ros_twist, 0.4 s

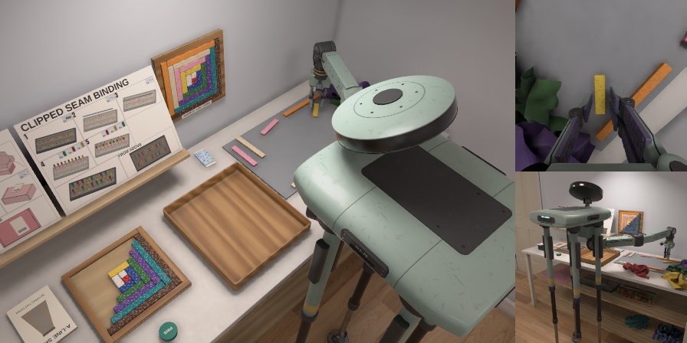R 743 -458 68, -1 1 -100, 74 67 0, 29. Base. Camera -230 635 1203, 52 -42 -74, -61 -79 2

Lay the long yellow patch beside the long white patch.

twist: {linear: {x: 0.003, y: -0.011, z: -0.014}, angular: {x: 0.00, y: 0.01, z: 0.02}}
gripper: {position: 0.029}
cmd_vel: {linear: {x: 0.000, y: 0.000}, angular: {z: 0.000}}
